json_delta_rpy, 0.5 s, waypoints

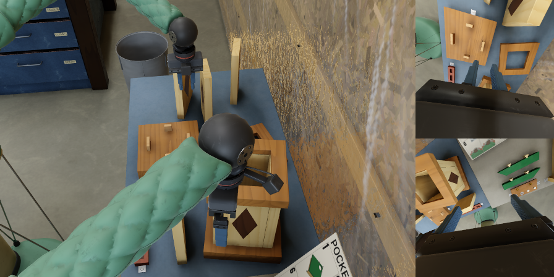R 870 -172 512, 0 0 -100, 0 -100 0, 110. L 687 442 314, 0 0 -100, 97 23 0, 28. Camera 900 -590 1175, -10 67 -73, 99 12 -2

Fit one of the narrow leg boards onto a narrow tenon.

{"right": {"position": {"x": 0.3, "y": 0.4, "z": 0.2}}, "left": {"position": {"x": 24.5, "y": 105.0, "z": -11.5}, "rotation": {"roll": -0.1, "pitch": -0.3, "yaw": 1.8}, "grip": 0.50}}
